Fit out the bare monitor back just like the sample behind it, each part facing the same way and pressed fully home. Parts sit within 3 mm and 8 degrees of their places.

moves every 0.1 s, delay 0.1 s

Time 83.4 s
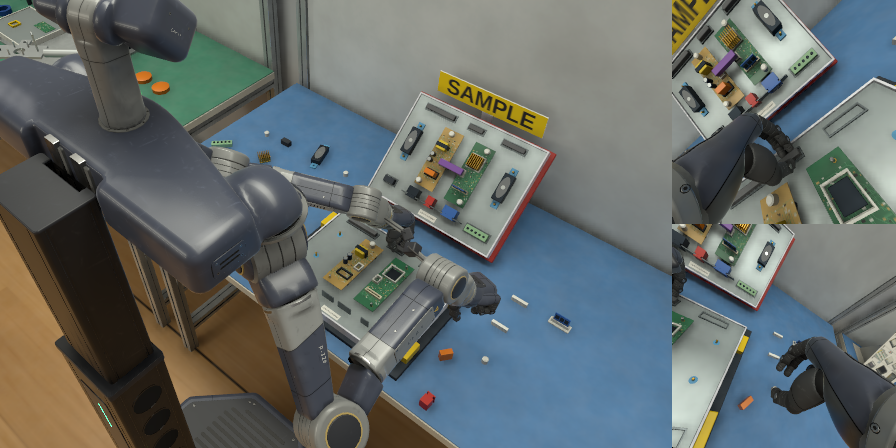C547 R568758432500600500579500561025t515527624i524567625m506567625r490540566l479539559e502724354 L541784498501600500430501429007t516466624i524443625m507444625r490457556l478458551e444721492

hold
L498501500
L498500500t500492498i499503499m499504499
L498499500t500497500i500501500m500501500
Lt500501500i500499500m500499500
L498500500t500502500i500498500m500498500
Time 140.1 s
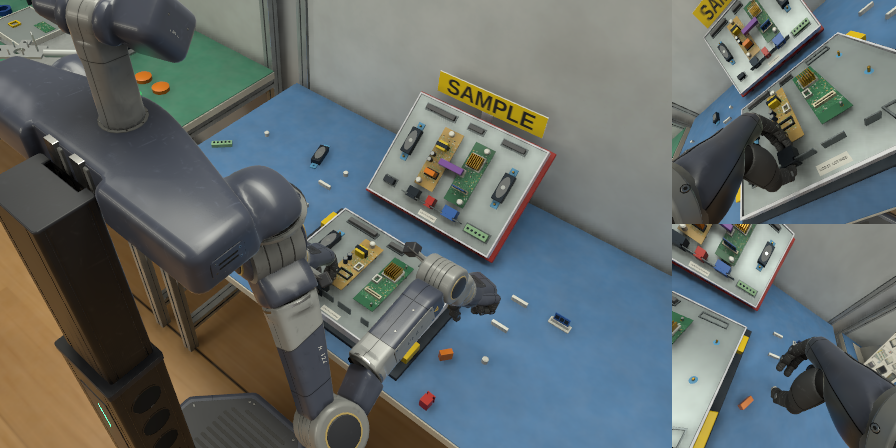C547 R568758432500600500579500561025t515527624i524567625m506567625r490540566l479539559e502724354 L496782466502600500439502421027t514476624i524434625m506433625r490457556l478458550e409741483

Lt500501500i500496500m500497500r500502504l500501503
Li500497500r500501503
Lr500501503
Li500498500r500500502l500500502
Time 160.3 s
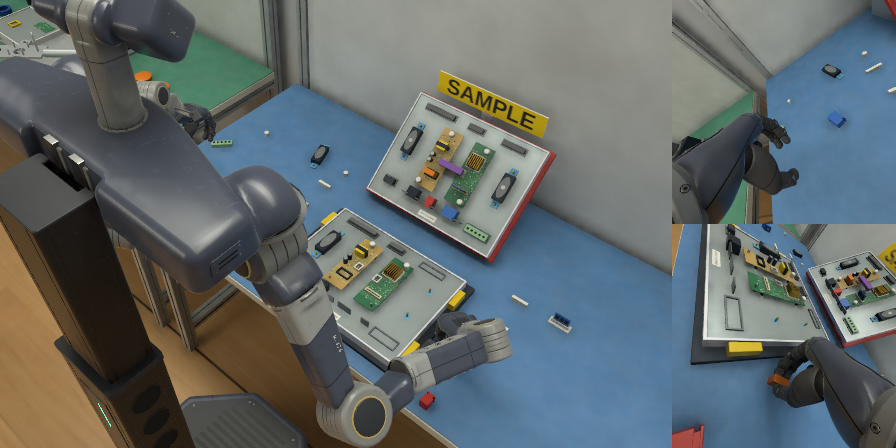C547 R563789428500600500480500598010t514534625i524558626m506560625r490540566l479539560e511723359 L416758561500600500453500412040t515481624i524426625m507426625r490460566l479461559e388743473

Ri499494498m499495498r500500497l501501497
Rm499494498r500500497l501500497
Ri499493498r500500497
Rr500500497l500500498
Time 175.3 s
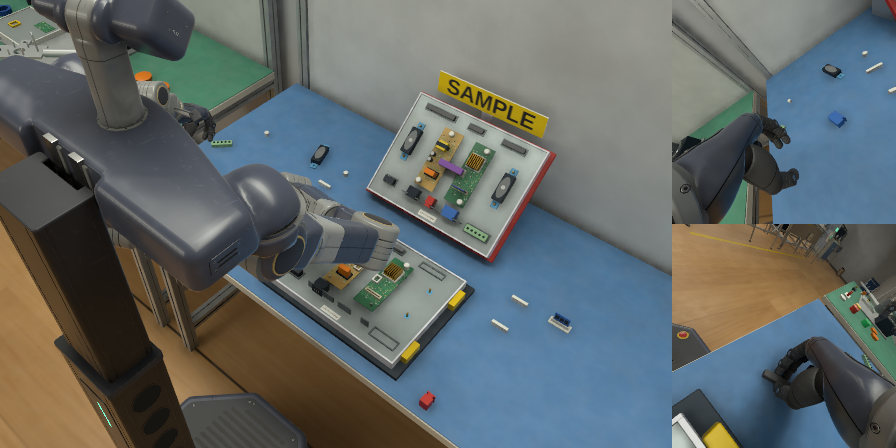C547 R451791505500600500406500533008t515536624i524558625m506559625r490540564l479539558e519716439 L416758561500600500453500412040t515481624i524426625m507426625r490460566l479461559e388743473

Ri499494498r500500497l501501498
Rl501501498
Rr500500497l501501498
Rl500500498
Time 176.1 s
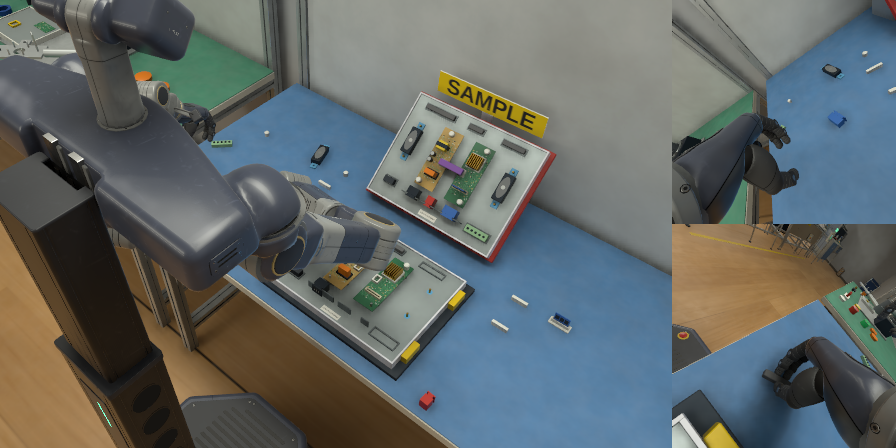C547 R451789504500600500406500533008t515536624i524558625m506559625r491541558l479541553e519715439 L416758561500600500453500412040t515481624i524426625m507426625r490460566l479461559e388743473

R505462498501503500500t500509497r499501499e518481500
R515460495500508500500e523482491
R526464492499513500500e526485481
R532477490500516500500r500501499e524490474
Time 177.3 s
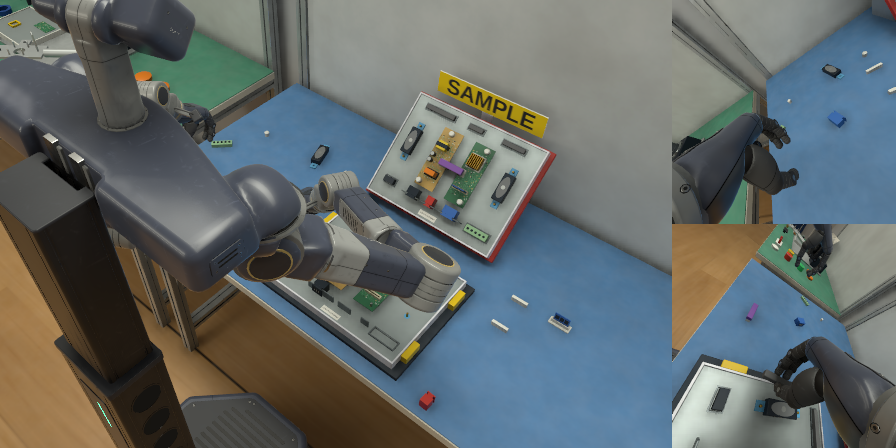C547 R487769497500600501445499583008t514536624i524558625m506559625r490542556l479541551e541706411 L416758561500600500453500412040t515481624i524426625m507426625r490460566l479461559e388743473

R534500491499518500500
R534500491500518499500
R533500490500518499500e498503477
R534500491500518500500
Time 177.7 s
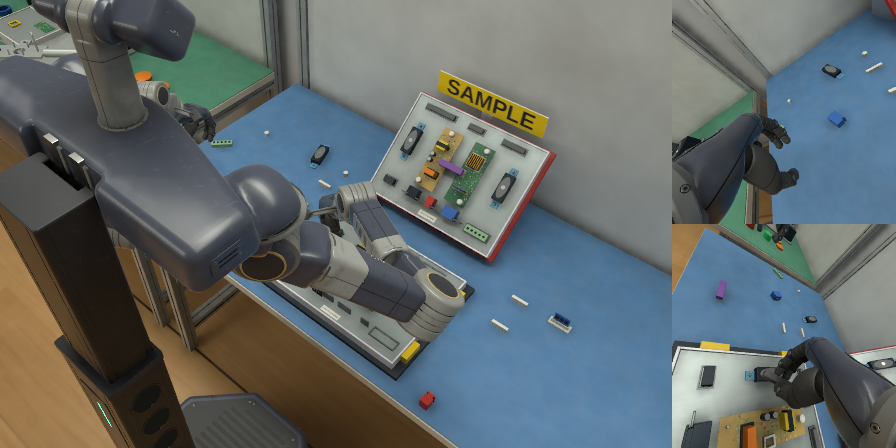C547 R502769494500600500470500595008t514536624i524558625m506559625r490542556l479541551e541708399 L416758561500600500453500412040t515481624i524426625m507426625r490460566l479461559e388743473

R534499491500518500500
R534499491500518500500
R534499491500518499500
R534499491500518499500
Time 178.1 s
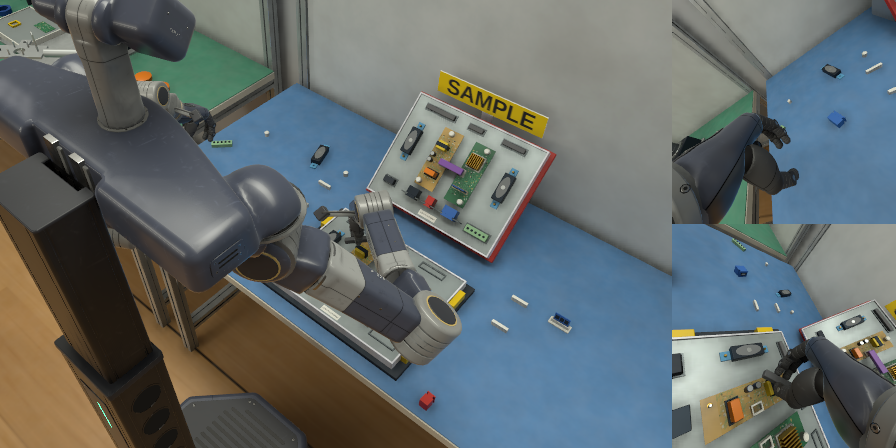C547 R518769490500600500498500600008t514536624i524558625m506559625r490542556l479541551e539710389 L416758561500600500453500412040t515481624i524426625m507426625r490460566l479461559e388743473

R534499491500519500500
R534500491500519500500e494505492
R534500491500518499500
R534499491500518499500
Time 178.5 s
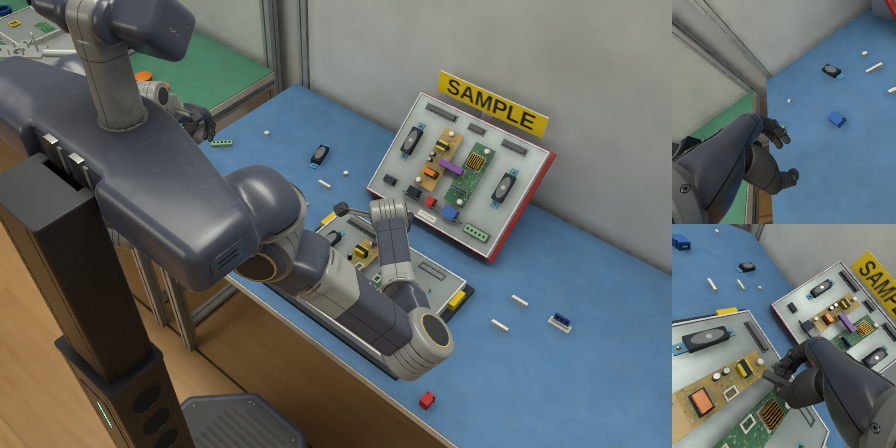C547 R534769487500600500526500596008t514536624i524558625m506559625r490542556l479541551e536713383 L416758561500600500453500412040t515481624i524426625m507426625r490460566l479461559e388743473

R533499492500518500500
R533501492500518500500
R533504491500518500500e497504501
R532509491500517500500
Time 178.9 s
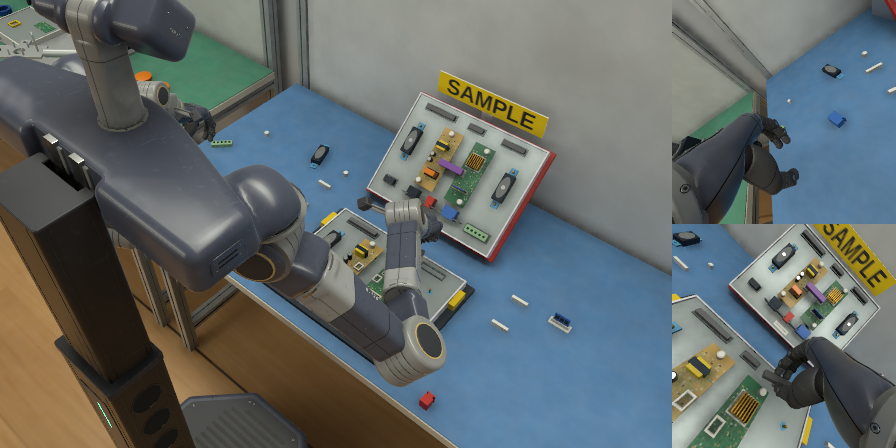C547 R549769484500600500552500585008t514536624i524558625m506559625r490542556l479541551e533716382 L416758561500600500453500412040t515481624i524426625m507426625r490460566l479461559e388743473

R529513492500515499500
R519519495500511499500
R509523497500506499500
R503518499
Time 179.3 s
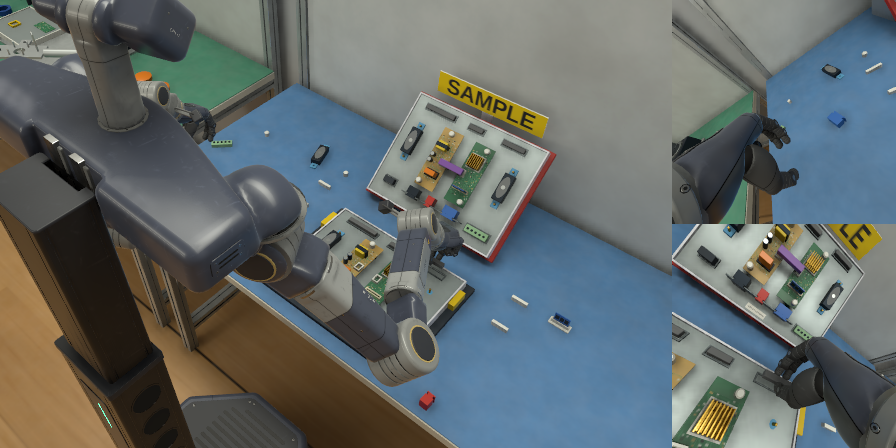C547 R560777481500600500568500573008t514536624i524558625m506559625r490542556l479541551e531719383 L416758561500600500453500412040t515481624i524426625m507426625r490460566l479461559e388743473

R500511500500500500500
hold
R499501499
hold
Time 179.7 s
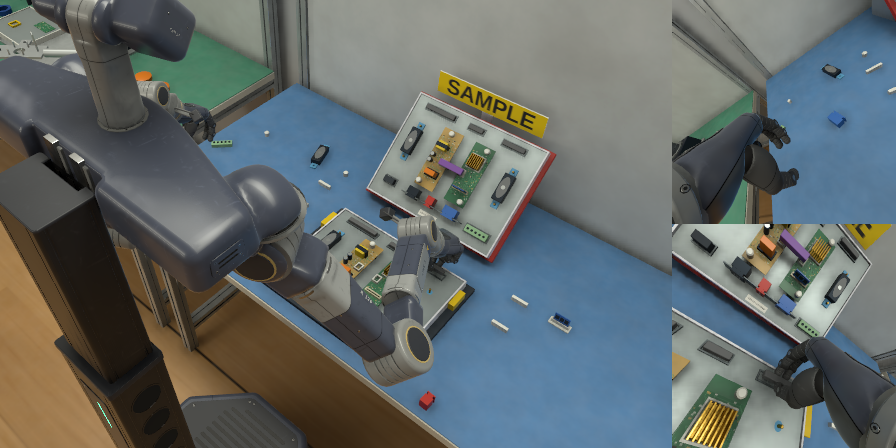C547 R560781481500600500568500573008t514536624i524558625m506559625r490542556l479541551e529721384 L416758561500600500453500412040t515481624i524426625m507426625r490460566l479461559e388743473

hold
hold
hold
R499499500
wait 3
R499500499m500495497r500501500
R499501499500501499500
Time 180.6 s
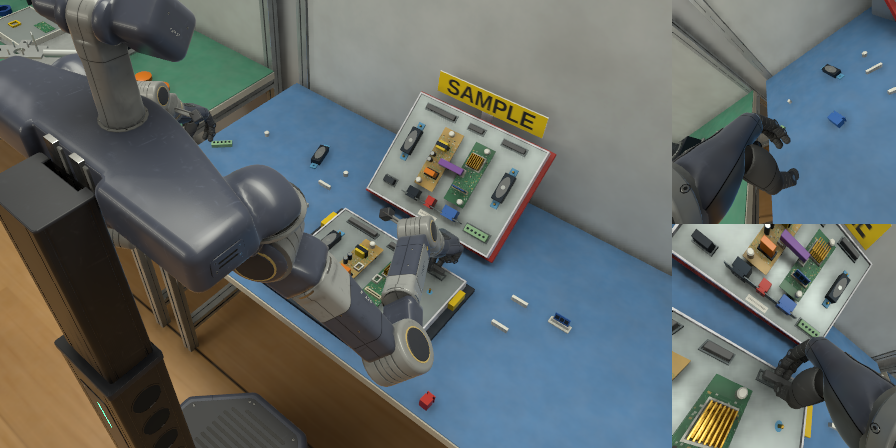C547 R560781481500600500568500573008t514536624i524558625m506559625r490542556l479541551e529721384 L416758561500600500453500412040t515481624i524426625m507426625r490460566l479461559e388743473

R499502500500502499500
R499502500500502499500
R499503499
R500504499
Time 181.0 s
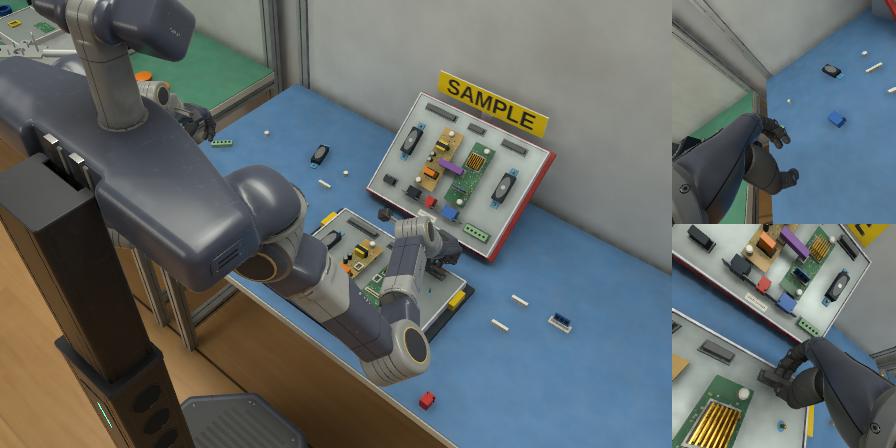C547 R560782481501600500570499571008t514536624i524558625m507559624r490543556l479541551e528722384 L416758561500600500453500412040t515481624i524426625m507426625r490460566l479461559e388743473

R500505499e502499502
R499505499
R499503499
hold
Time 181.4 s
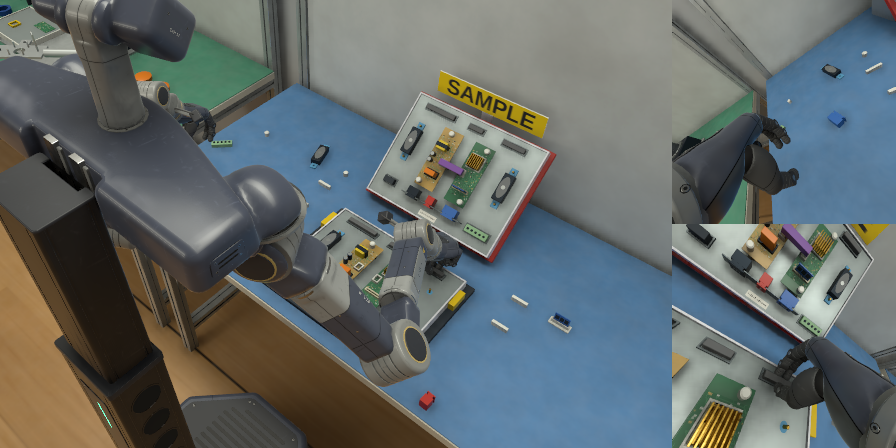C547 R560784481501600500570499571008t514535624i523557625m507559624r490543556l479541551e528722385 L416758561500600500453500412040t515481624i524426625m507426625r490460566l479461559e388743473

Rt501510497m499496499
hold
R499502499
hold
R499500499
Rt501505499i500498500m500498500
Rt500499500i500499500m500499500
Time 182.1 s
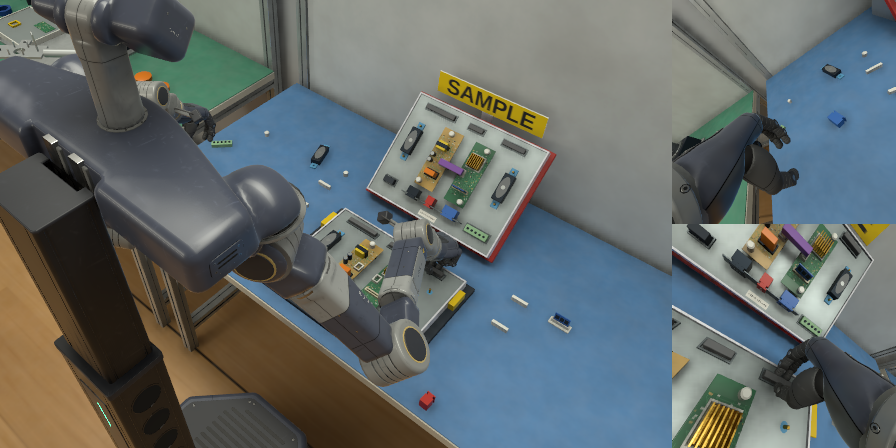C547 R560784481501600500570499571008t514536624i523557625m506559624r490543556l479541551e528723385 L416758561500600500453500412040t515481624i524426625m507426625r490460566l479461559e388743473

Rt500499500i500501500m500502500
R499500499t500498500i500503500m500503500
Rt500498500i500504500m500504500
hold
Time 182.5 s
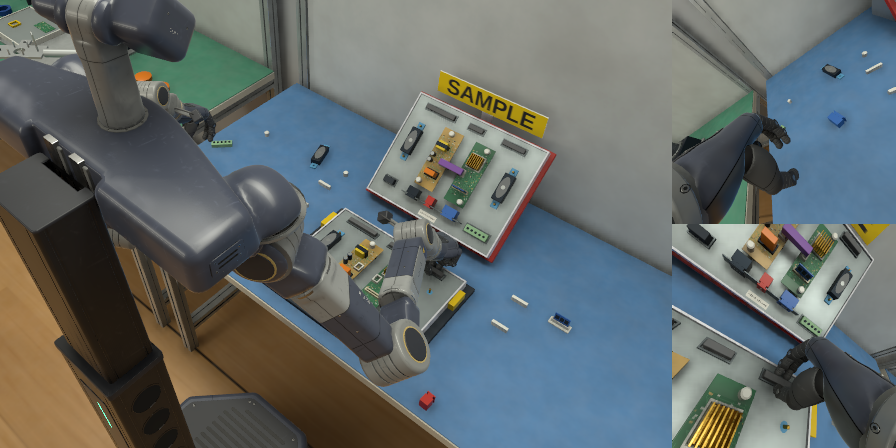C547 R560784481501600500570499571011t514533624i524559625m506560624r490543556l479541551e528723385 L416758561500600500453500412040t515481624i524426625m507426625r490460566l479461559e388743473

hold
Rt500499500i500501500r500499502l500499502
Rt501499500i500502500m500500501r500498503
Rt501498500m500501501r500499503l500498505
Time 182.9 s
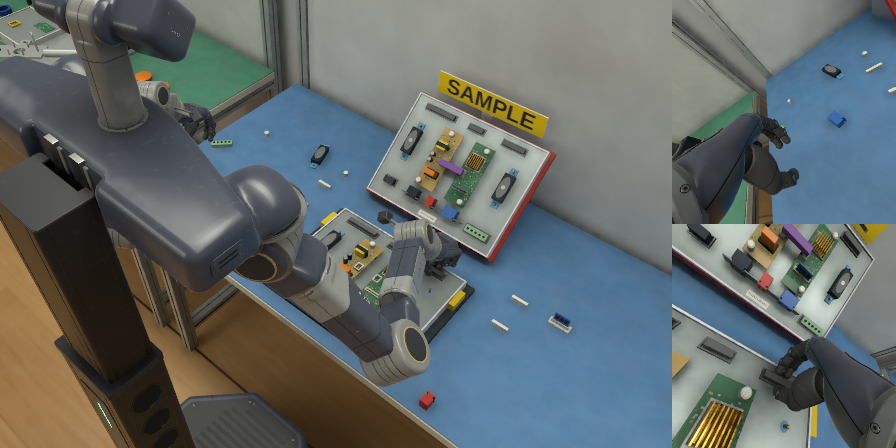C547 R560784481501600500570499571016t514532624i524562625m506563624r490543557l478541552e528723385 L416758561500600500453500412040t515481624i524426625m507426625r490460566l479461559e388743473

Rr500499506l500499503
Rr500499505
Rr500500504l500500502
R500496499r500500502 L500500503500501500500
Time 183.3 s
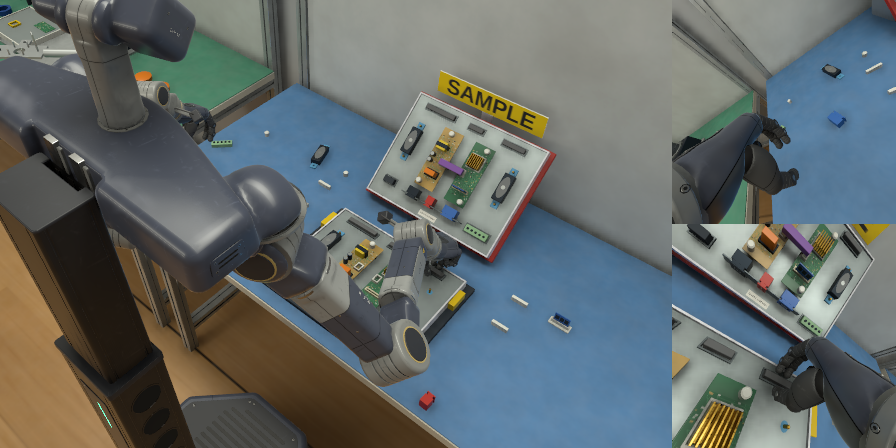C547 R560784481501600500570499571019t515530624i524563625m506564625r490541563l478539556e528723385 L416758561500600500453500412040t515481624i524426625m507426625r490460566l479461559e388743473

R500491499r500500502 L501500509500503500500
R499481499t500495500i500505500m500505500l501500502 L502499520500506500500
R498469498 L504499534500509500500
R496461494t500496500e509488492 L506500544500513500500
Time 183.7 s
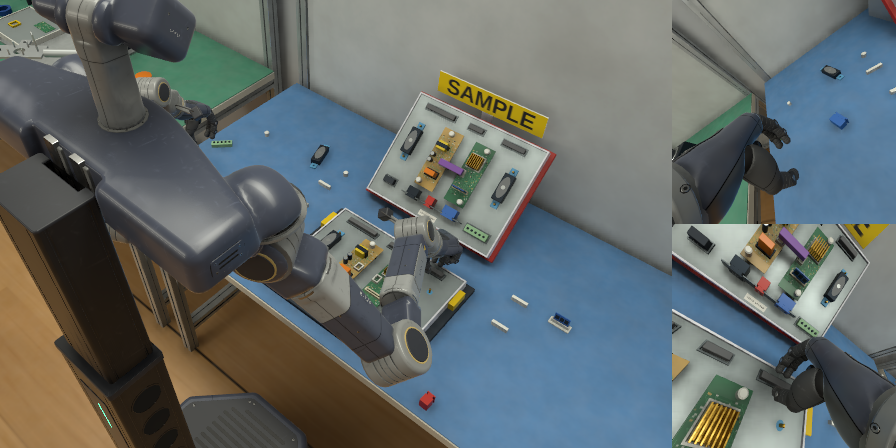C547 R560780481501600500570499571020t515529624i524564625m506564625r490541565l478539558e529722384 L417758566500600500448500414040t515481624i524426625m507426625r490460566l479461559e384742479

R492457486499501500500l500500501e507487486 L508500548500516500500
R488461475499502500500e500491478 L510499546501518499500
R486470464500503500500e491496470 L512499541501519499500
R488482456500503501500e483498463 L513498533501518499500
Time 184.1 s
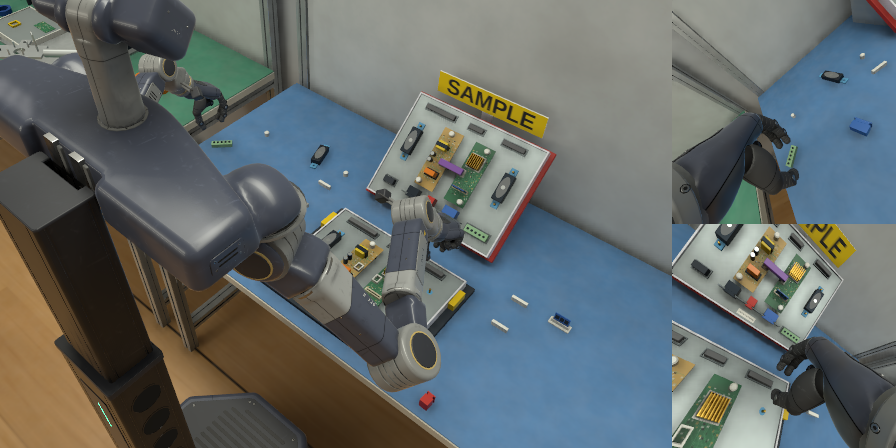C547 R557762475502600500571499570028t515525624i524568625m506568625r490541566l479539559e530717377 L420758586500600499430499429040t515481624i524426625m507426625r490460566l479461559e376732501

R493492451500503501500e477497460 L513498525501518499500
R500498449500504501500e474495459 L514499518501519500500
R508500449500504501500e475491462 L516499511501519500500
R515501453500504501500e479487467 L516499503501518499500
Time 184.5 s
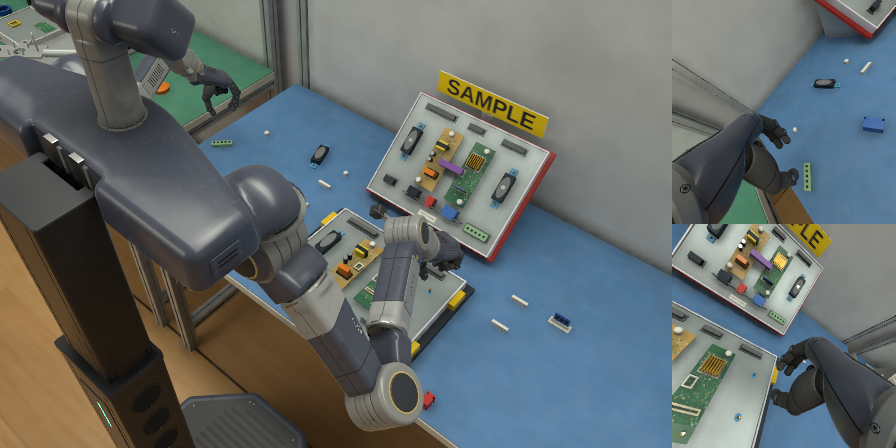C547 R555757455501600501575499566028t515525624i524568625m506569625r490541566l479539559e521716359 L426758599500600499412499452040t515481624i524426625m507426625r490460566l479461559e378720518

R520500459499503501500e485485475 L516499495501518499500
R521500466499503501500e490487482 L517499487501518500500
R519500474e495490488 L518501480500519500500
R515500482500502500500e498493492 L518505472500519500500
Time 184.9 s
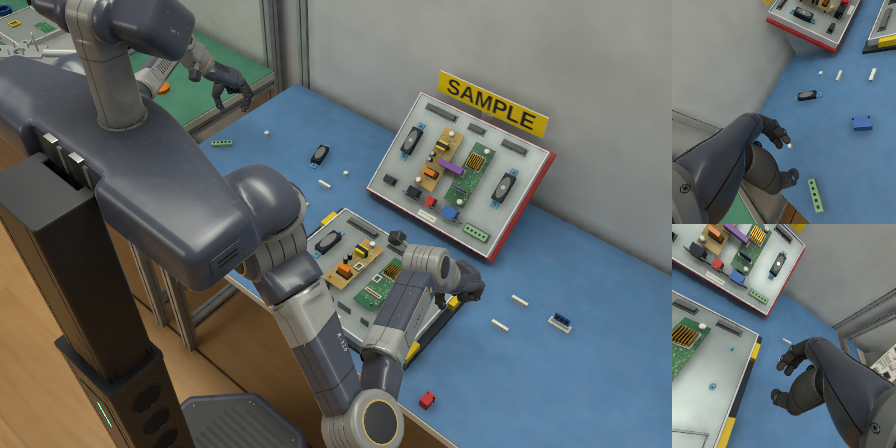C547 R563757437500600500578500562028t515525624i524568625m506569625r490541566l479539559e513710347 L433758598500600500402500478040t515481624i524426625m507426625r490460566l479461559e382715523

R510499489 L519509465500518500500
R505499494 L518515460500517500500
R501500497 L517521457500516500500
L515526458500514500500
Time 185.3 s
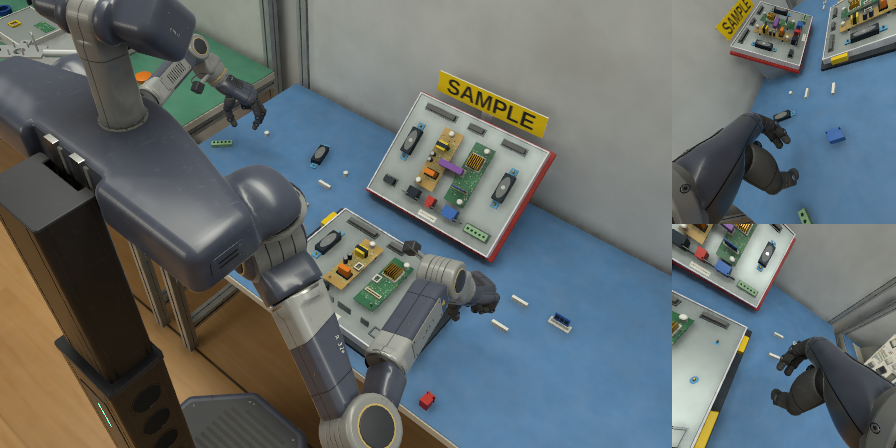C547 R568757432500600500579500561028t515525624i524568625m506569625r490541566l479539559e512708345 L442762583500600500400500506040t515481624i524426625m507426625r490460566l479461559e384719520

L513530462499512499500e501515483
L510531471499509499500
L505529482500505500500
R499499500 L502523490500502500500
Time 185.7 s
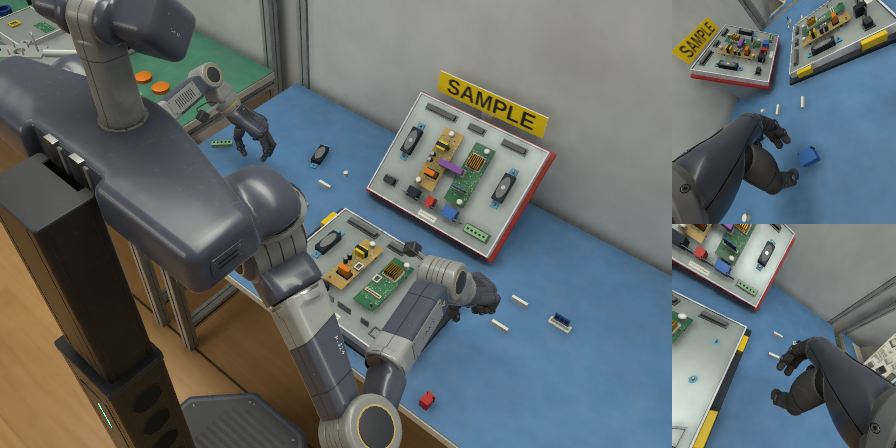C547 R568758431500600500579500561028t515525624i524568625m506569625r490541566l479539559e512708345 L449775567500600500403500525040t515481624i524426625m507426625r490460566l479461559e385727512

L500515496
L500508499
hold
hold
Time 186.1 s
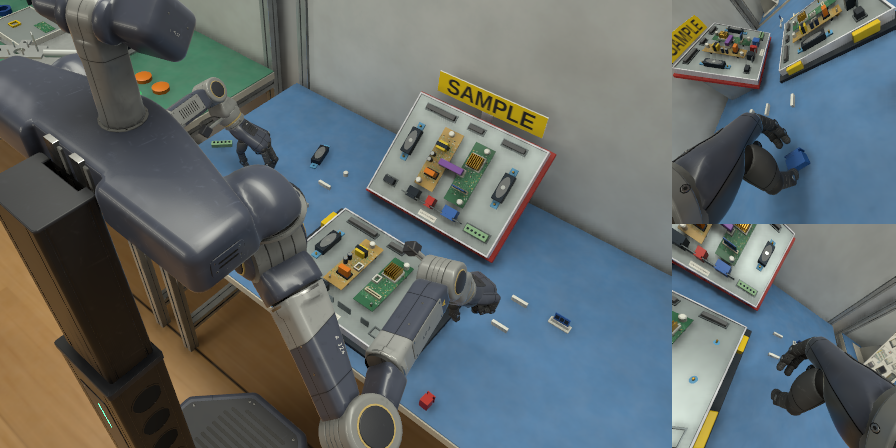C547 R568757432500600500579500561028t515525624i524568625m506569625r490541566l479539559e512708345 L450783565500600500404500527040t515481624i524426625m507426625r490460566l479461559e386728510

hold
hold
L499502499
L499506500
L499510500
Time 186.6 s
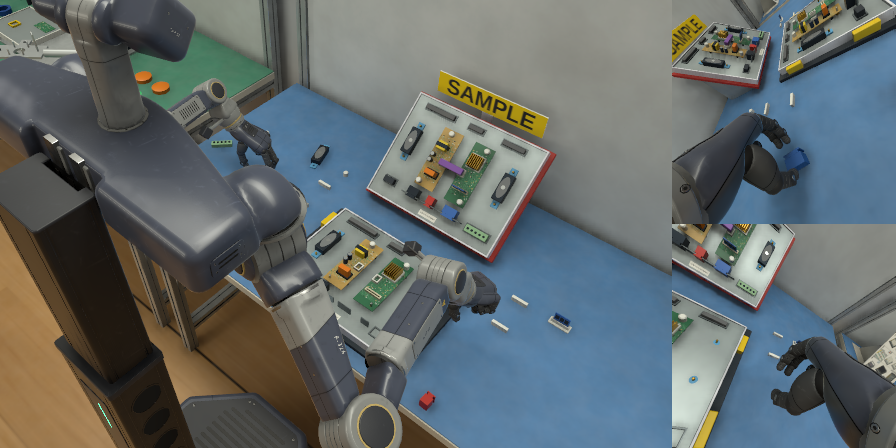C547 R568757432500600500579500561028t515525624i524568625m506569625r490541566l479539559e512708345 L450784565500600500404500526040t515481624i524426625m507426625r490460566l479461559e386729510

L499512500
L500511499
L500507499
L499503500
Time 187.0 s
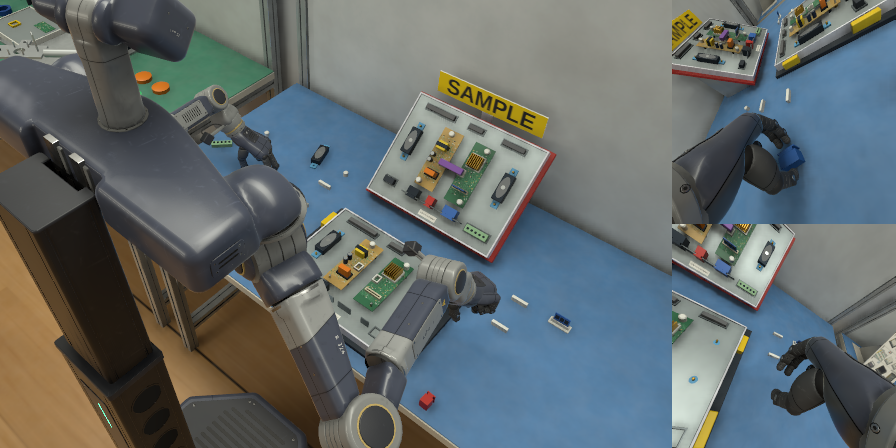C547 R568757432500600500579500561028t515525624i524568625m506569625r490541566l479539559e512708345 L450789565500600500404500527040t515481624i524426625m507426625r490460566l479461559e388729510

hold
hold
Lt500496500i500504500m500503500
Li500505500m500504500
Lt500496500i500505500m500504500
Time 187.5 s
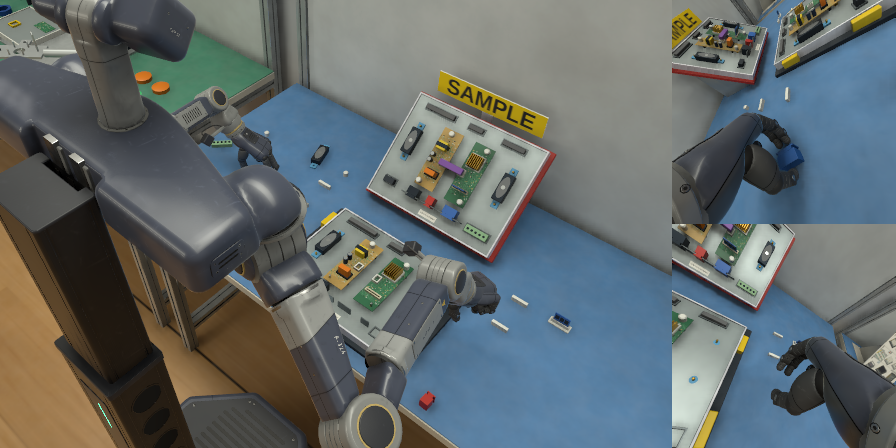C547 R568757432500600500579500561028t515525624i524568625m506569625r490541566l479539559e512708345 L450789565500600500404500526039t515480624i524427625m506426625r490460566l479461559e388729510

Lt500497500i500505500m500504500
Lt500497500i500505500m500504500
Lt500497500i500505500m500504500
Lt500497500i500505500m500504500
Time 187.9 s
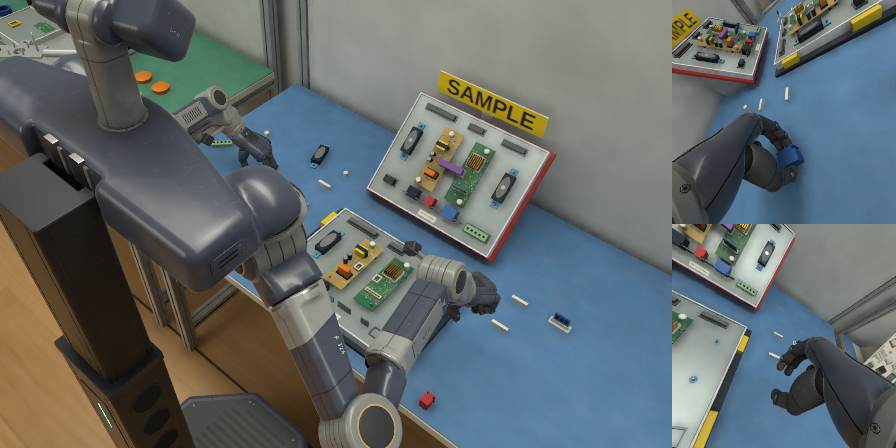C547 R568757432500600500579500561028t515525624i524568625m506569625r490541566l479539559e512708345 L450789565500600500404500526028t515476624i524433625m506432625r490460566l479461559e388729510

Lt500501500i499500500m500504500
Li500499500m500502500
L499500499t500493499i499504499
Lt501484497i499508498m500504498r500500497l500500498
